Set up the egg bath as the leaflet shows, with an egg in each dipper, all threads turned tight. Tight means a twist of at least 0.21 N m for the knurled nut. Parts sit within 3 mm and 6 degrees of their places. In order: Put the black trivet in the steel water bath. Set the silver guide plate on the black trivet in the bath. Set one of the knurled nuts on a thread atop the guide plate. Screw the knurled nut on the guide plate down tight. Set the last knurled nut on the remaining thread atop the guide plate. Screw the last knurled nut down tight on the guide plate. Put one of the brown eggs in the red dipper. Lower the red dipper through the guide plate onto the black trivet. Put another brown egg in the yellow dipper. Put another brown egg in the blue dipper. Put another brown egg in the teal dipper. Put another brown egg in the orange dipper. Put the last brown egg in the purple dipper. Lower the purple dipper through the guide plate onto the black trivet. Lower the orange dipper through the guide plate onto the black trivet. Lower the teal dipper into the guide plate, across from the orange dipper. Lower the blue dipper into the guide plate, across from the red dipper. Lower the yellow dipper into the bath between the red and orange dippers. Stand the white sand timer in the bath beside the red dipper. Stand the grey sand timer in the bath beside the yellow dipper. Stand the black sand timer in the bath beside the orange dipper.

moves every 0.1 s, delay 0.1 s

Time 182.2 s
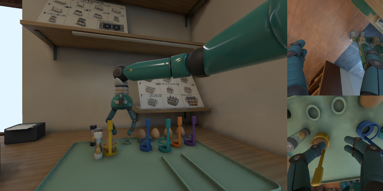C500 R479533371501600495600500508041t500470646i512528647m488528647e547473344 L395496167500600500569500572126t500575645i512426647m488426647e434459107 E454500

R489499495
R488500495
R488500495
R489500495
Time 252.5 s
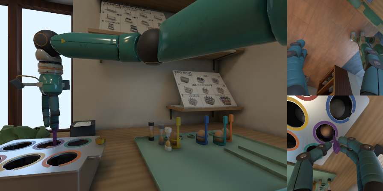C500 R431520341495600508431491571015t500484645i512515646m488516647e508468332 L393498168500600500570500571126t500575645i512426647m488426647e431461107 E454500

R503481501t500496500i500504501m500503500
R518478505500503500500e517485507
R535483510500507501500m500503500
R551489515499510501500i500502500
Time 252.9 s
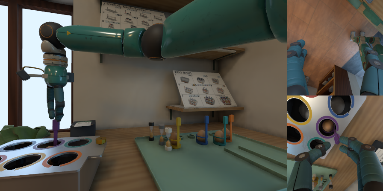C500 R436513343495599509433490573020t500481645i512518647m488518647e511464333 L393498168500600500570500571126t500575645i512426647m488426647e431461107 E454500

R561497518499511501500
R565500519499512501500
R566500519499512502500
R565499518499512502500
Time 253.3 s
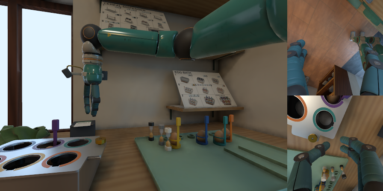C500 R462512350494599509446489584022t500480645i512519647m488519647e536462341 L393498168500600500570500571126t500575645i512426647m488426647e431461107 E454500

R565499518499512501500
R565499519500512501500
R565500519500512501500
R565500518500512501500
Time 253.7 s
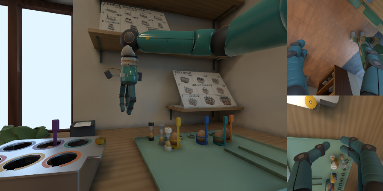C500 R490511358493599510462488592022t500480645i512519647m488519647e564460340 L393498168500600500570500571126t500575645i512426647m488426647e431461107 E454500

R565500518500512501500
R565500518500512501500
R565499519500512501500
R565499519500512502500
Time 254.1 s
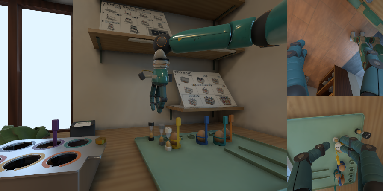C500 R518511366493599512480487597022t500480645i512519647m488519647e588456330 L393498168500600500570500571126t500575645i512426647m488426647e431461107 E454500

R565500518500512502500
R565500518500512501500e529490469
R565499519501512501500e525494472
R564499519501512501500
